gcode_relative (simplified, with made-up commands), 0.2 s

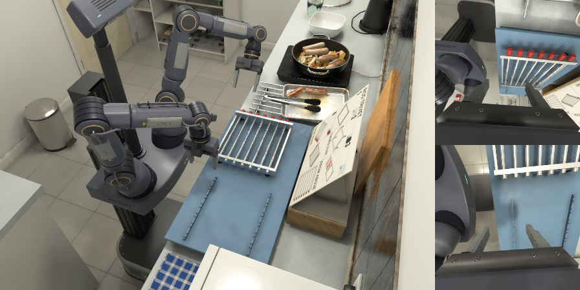R 345 -85 203, 0 -1 -100, 100 1 0, 80. L 346 355 217, 0 -65 -76, 100 1 -1, 80. Base. Camera 744 -814 1164, -29 62 -73, 92 38 -5

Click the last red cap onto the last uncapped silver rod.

M2
